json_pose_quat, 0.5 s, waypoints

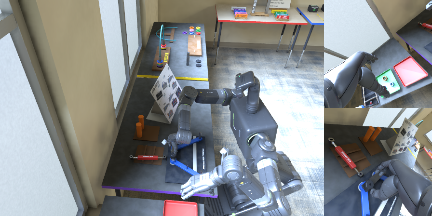R 486 10 145, 0 0 -100, 22 -98 0, 48, tips 14 15 124, 24 79 125, 6 78 125, -10 41 63, -22 39 57. L 451 461 371, 0 0 -100, -98 21 0, 96, tips 15 12 123, 21 -106 124, 4 -106 125, -13 -107 122, -28 -104 102. Base. Camera 664 1043 1313, -8 -77 -63, -99 10 0
{"right": {"position": [0.486, 0.010, 0.145], "rotation": [0.002, 0.994, 0.110, 0.000], "gripper": 0.048, "thumb": [0.014, 0.015, 0.124], "index": [0.024, 0.079, 0.125], "middle": [0.006, 0.078, 0.125], "ring": [-0.010, 0.041, 0.063], "little": [-0.022, 0.039, 0.057]}, "left": {"position": [0.451, 0.461, 0.371], "rotation": [0.001, -0.630, 0.777, -0.001], "gripper": 0.096, "thumb": [0.015, 0.012, 0.123], "index": [0.021, -0.106, 0.124], "middle": [0.004, -0.106, 0.125], "ring": [-0.013, -0.107, 0.122], "little": [-0.028, -0.104, 0.102]}, "base": [0.000, 0.000, 0.000]}

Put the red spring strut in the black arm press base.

{"right": {"position": [0.521, 0.001, 0.144], "rotation": [0.000, 0.913, 0.408, -0.001], "gripper": 0.049, "middle": [0.006, 0.079, 0.125], "ring": [-0.010, 0.040, 0.066], "little": [-0.021, 0.039, 0.059]}, "left": {"position": [0.451, 0.460, 0.372]}}
